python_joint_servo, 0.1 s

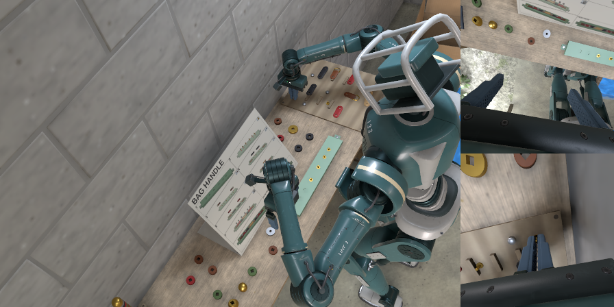R joints 71 36 -83 72 -103 81 -54, 553 -234 30, 0 1 -100, 100 0 0, 4. L joints 118 91 -84 136 -65 113 -130, 250 344 293, 0 0 -100, 0 -100 0, 110. Torso joints 360. Base. Camera -143 828 1493, 44 -39 -81, -83 -53 -19
right.servo_j([1.246, 0.624, -1.445, 1.248, -1.793, 1.414, -0.950])
right.gripper.move(0.004)
left.servo_j([2.058, 1.597, -1.469, 2.372, -1.132, 1.976, -2.274])
left.gripper.move(0.110)
torso.move(0.360)
base.move(0.000, 0.000, 0.000)

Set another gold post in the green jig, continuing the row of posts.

right.servo_j([1.269, 0.689, -1.434, 1.373, -1.780, 1.458, -0.894])
right.gripper.move(0.000)
